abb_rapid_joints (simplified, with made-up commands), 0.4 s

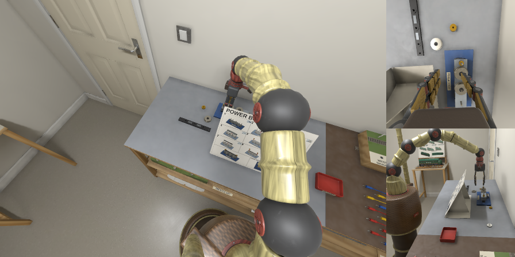R joints -40 41 18 61 0 59 -69, 595 484 132, -1 0 -100, 94 33 -1, 59. Torso joints 252. Base. Camera 27 243 885, 36 33 -87, 68 -73 0
MoveAbsJ [-40.5,41.3,17.9,61.4,0.2,59.4,-69.1], v10, fine, tool0;
g_MoveTo 58.8;
Set_torso [251.8];
Set_base [0.0,0.0,0.0];

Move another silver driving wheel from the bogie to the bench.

MoveAbsJ [-35.2,43.7,17.0,58.9,0.0,60.3,-74.3], v200, fine, tool0;
